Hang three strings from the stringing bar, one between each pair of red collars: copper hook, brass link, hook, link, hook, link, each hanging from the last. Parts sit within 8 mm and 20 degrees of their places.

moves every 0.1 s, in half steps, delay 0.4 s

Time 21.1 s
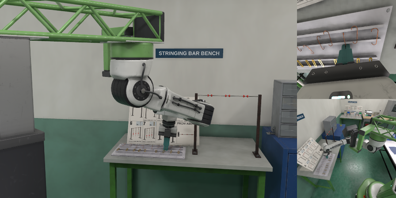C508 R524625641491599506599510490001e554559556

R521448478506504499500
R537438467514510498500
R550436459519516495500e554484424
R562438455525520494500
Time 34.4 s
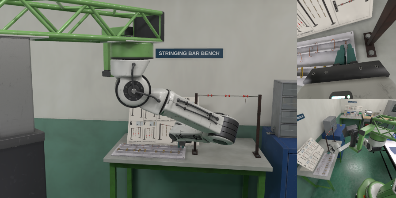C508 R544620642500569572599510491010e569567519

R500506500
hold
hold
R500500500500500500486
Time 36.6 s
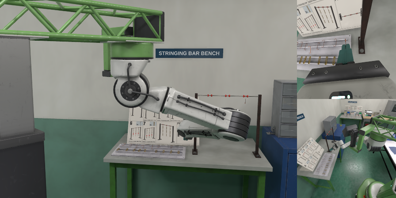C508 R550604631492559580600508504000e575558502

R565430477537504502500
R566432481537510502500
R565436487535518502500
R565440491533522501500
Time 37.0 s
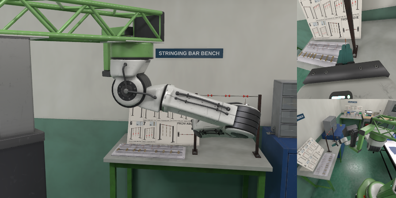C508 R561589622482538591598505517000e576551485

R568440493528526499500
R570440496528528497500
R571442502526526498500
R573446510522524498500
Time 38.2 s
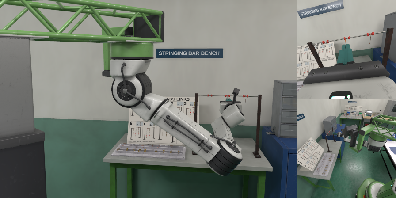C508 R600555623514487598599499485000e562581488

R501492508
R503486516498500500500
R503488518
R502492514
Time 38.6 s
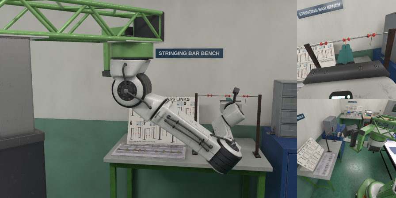C508 R601555626515486598599500485000e562581491

R502496512
R502498512
R502500512502500500500
R502504510506500499500
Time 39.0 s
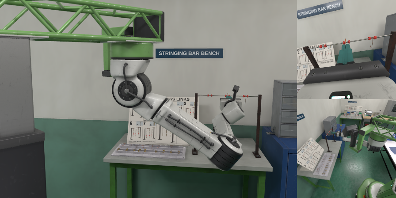C508 R601553628515487598599500485000e564579493

R501510508510500500500
R501516504514500500500
R500518502516500497500
R498516502516500497500
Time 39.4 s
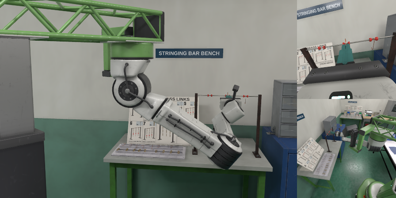C508 R602553631515486598599500485000e564579496

hold
R500504500
hold
hold
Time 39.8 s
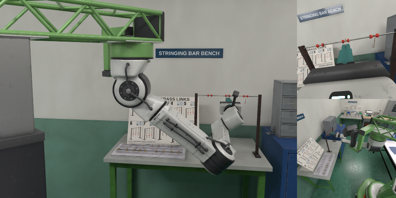C508 R602556632514477596599500486000e559586500

hold
R498498500500500500510
hold
hold
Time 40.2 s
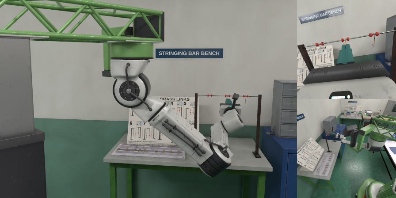C508 R602557632514474596599500485000e557588501

hold
hold
hold
R498500490
R494502477
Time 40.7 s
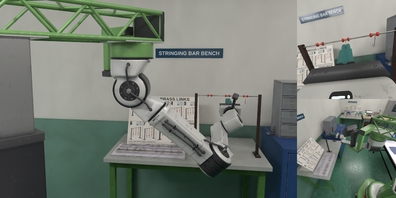C508 R602557632514474596599500485003e557588501

R484508462
R468516455
R448524456
R425534464
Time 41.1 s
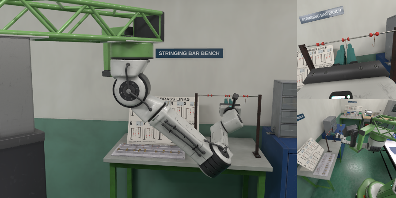C508 R602557631514474596599500485011e557589501

R409544479500500500490
R403550490
R403552500496498499500
R410552505488498498500
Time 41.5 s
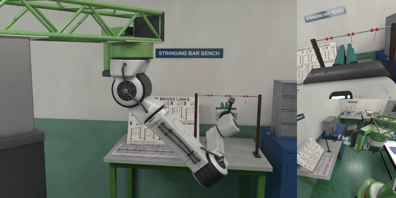C508 R593561622515474596599500485011e551594492

R422548509478496500500
R437540510467494499500
R451534508461494498500
R457532507461494498500
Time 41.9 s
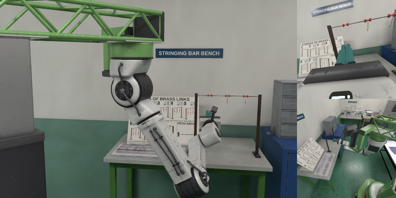C508 R573572620514476596599500485000e536605488

R461530509461494498500
R463528510459494499500
R465524510459494499500
R467524510459494499500
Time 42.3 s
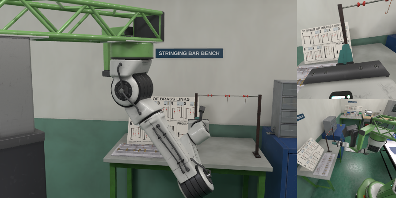C508 R561580622511499599599496489000e539603483

R467524511462494500500
R469524511462496500500
R472524513461496498500
R472524513459494499500
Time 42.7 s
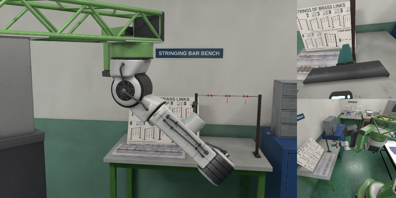C508 R553586624507527596600493494000e555589484

R472524513459494499500
R474522514461494498500
R474524516461496498500e518424582
R475524518459496499500e508426588
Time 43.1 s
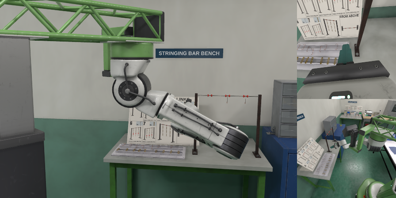C508 R547591627505553585600491500000e569571495

R475526518459494499500
R477526520461494498500
R477526522462496500500
R478526524462496500500
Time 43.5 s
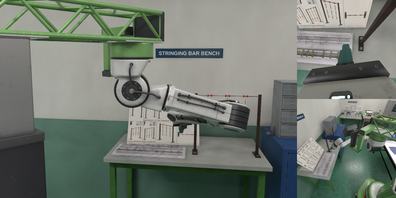C508 R542597630502575566599492506000e576553511

R478528526459496499500
R476532528459494499500
R477534530461494498500
R479536532465496498500
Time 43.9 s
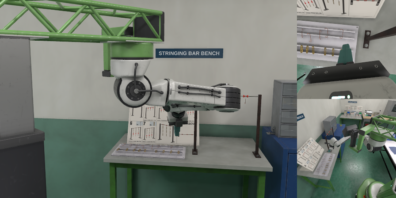C508 R537603635500591542599494512000e574540530

R479536534469496499500e434522580
R482538535476496500500
R487536531486498498500
R492530524
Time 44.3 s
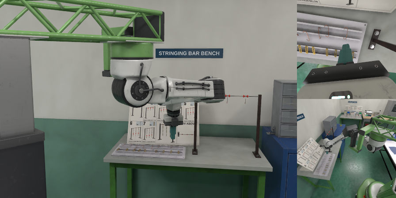C508 R532610641500599515598497517000e564534551

R498522514
R499510506500500500500
hold
hold
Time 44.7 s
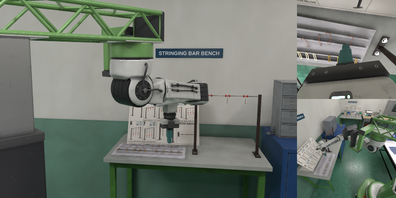C508 R529618648500600500598500519000e551539566

hold
hold
hold
R500506502
R499514504
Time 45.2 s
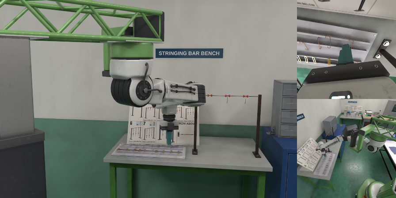C508 R528620649500600500598500520000e549541568

R499516504
R500514502
R500510500
R498508500
R500504498
R499502492
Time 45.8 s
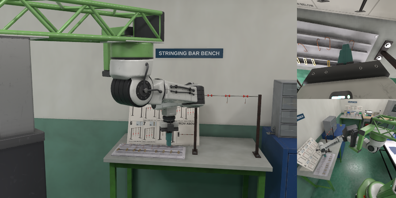C508 R528622650500600500598500520000e547542569

R499502480
R495500470
R498496476
R500492488
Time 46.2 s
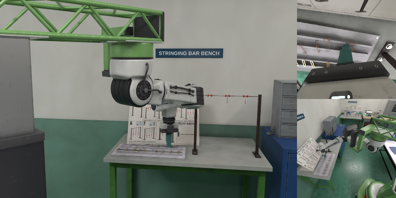C508 R528623650500600500598500520000e547543569

R499484496
R500482498500502500510e506484497
R505488493502514502500e513488490
R508496488506528501500
